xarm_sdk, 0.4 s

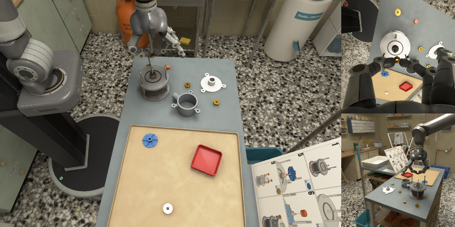R 483 -26 1053, 1 0 -100, 99 13 1, 9, tips 0 -20 158, 30 104 172, 0 12 160, -30 103 173. Camera 476 -603 1563, 6 53 -85, 99 -14 -2
arm.set_servo_cartesian([482.6, -25.5, 1052.9, 179.5, -0.1, 97.7])
arm.set_gripper_position(49)
arm.move_thumb(0.0, -19.7, 158.3)
arm.move_index(30.3, 103.5, 172.3)
arm.move_middle(0.0, 12.4, 160.2)
arm.move_ring(-30.3, 103.3, 172.6)

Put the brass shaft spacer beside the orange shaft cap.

arm.set_servo_cartesian([555.7, 33.4, 1047.5, 179.5, 0.0, 117.0])
arm.set_gripper_position(0)
arm.move_thumb(0.0, -13.7, 155.1)
arm.move_index(30.3, 97.9, 175.7)
arm.move_middle(0.0, 2.8, 155.1)
arm.move_ring(-30.3, 94.2, 175.9)
